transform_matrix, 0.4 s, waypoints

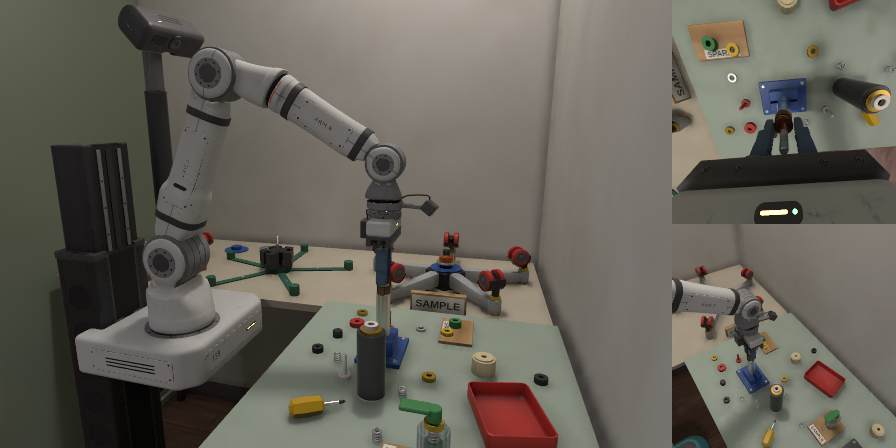R 522 28 165, -1 0 -100, 0 -100 0, 28. Camera 704 -822 465, -30 93 -22, 95 31 -1
matrix: 1.000 0.002 -0.010 0.522 0.002 -1.000 -0.004 0.028 -0.010 0.004 -1.000 0.165; gripper: 0.028

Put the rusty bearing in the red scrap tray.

matrix: 1.000 0.002 -0.008 0.523 0.002 -1.000 -0.008 0.028 -0.008 0.008 -1.000 0.178; gripper: 0.000
